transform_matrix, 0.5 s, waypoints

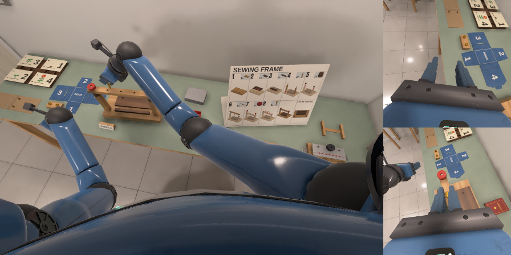R 626 275 269, 29 66 -70, 92 -40 0, 13. L 553 554 128, 41 64 -65, 84 -54 0, 44. Base. Camera 94 -8 808, 45 -5 -89, -12 -99 0
right matrix: 0.277 0.917 0.286 0.626 0.642 -0.398 0.656 0.275 0.715 0.002 -0.699 0.269; gripper: 0.013
left matrix: 0.353 0.840 0.412 0.553 0.545 -0.542 0.640 0.554 0.761 -0.001 -0.649 0.128; gripper: 0.044
base: 0.000 0.000 0.000

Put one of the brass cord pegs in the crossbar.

right matrix: 0.277 0.917 0.287 0.629 0.642 -0.399 0.655 0.295 0.715 0.003 -0.699 0.261; gripper: 0.006
left matrix: 0.353 0.840 0.412 0.553 0.545 -0.542 0.639 0.554 0.761 -0.001 -0.649 0.128
base: 0.001 0.000 0.000
